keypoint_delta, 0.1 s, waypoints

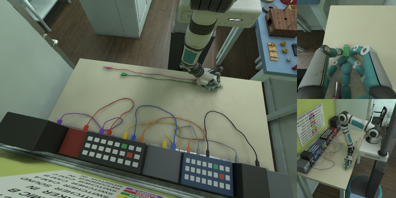R 346 721 407, 73 66 -15, -65 60 -47, 24, tips 0 -28 146, 27 -9 147, 8 8 146, 12 -17 93, -10 -5 146. Base. Camera 735, -6 91 41, 100 7 0

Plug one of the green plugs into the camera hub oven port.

R501501500496504499502498503t500500500i500500499m489490491r500500500l513507491 B500500500
